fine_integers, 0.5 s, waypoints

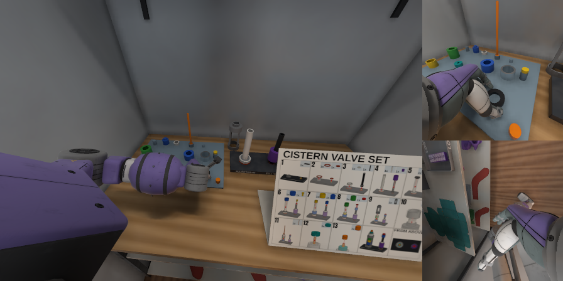R 140 -107 677, 11 99 -12, 17 -14 -97, 96, tips 15 -12 123, 21 106 124, 4 106 125, -13 107 122. L 474 315 843, 49 -9 -86, -21 -98 -1, 34, tips 16 -12 124, 15 -80 125, 6 -43 75, -10 -41 66. Base. Head 35 37. Camera 154 49 1337, 65 45 -61, 57 -82 0
13983,-10748,67655,-16995,-669,-2216,9600,1502,-1205,12306,2108,10569,12422,399,10636,12531,-1251,10672,12161,47376,31472,84309,29785,-3182,8042,3401,1577,-1250,12447,1512,-7984,12536,579,-4318,7463,-987,-4064,6648,0,0,0,6098,6531

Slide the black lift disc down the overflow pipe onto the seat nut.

14005,-10716,67656,-16996,-670,-2215,9600,1492,-1200,12307,2112,10562,12425,393,10631,12533,-1256,10666,12164,47384,31492,84219,29808,-3181,8049,1680,1575,-1980,12361,1513,-7087,12450,684,-4323,6999,-986,-4070,6187,7,-9,0,6093,6531
